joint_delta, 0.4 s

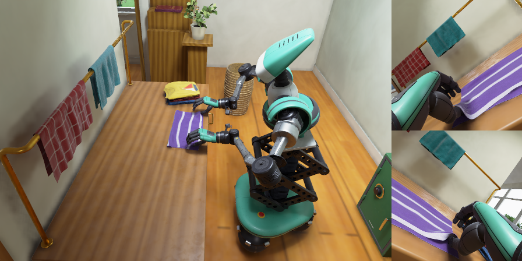R joints 71 65 -89 139 -27 -78 97, 522 -154 830, 71 -2 -70, 70 -1 71, 30, tips 15 24 124, 21 69 125, 4 68 125, -13 66 122, -28 71 109. L joints 74 66 -91 139 -25 -73 97, 528 151 830, 70 -2 -71, -71 2 -70, 28, tips 16 -26 125, 22 -70 126, 3 -69 125, -12 -65 122, -28 -72 110. Torso joints 137. Base. Camera 450 1288 1737, 4 -81 -59, -100 -7 2

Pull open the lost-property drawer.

R505499507498511504495503t500499500i500501500m500502500r501504500l500501500 L505499506497511504496503t499502500i500500500m501498500r499495500l500500500 B500500500
